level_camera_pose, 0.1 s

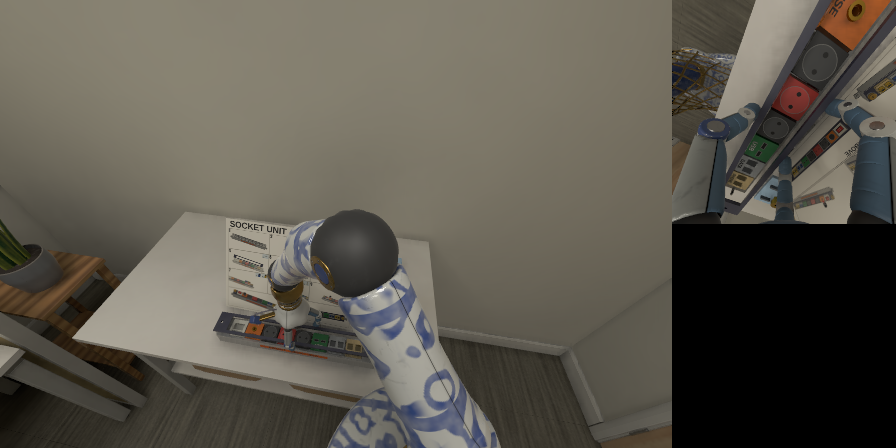R -112 731 339, 0 100 -5, 17 5 99, 87, tips 0 -39 152, 49 30 146, -49 30 147. Base. Camera 812, 0 69 73, 100 0 0
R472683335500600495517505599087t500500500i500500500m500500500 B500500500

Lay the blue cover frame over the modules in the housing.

R472683335498600497517504598072t500507500i500498500m501496500
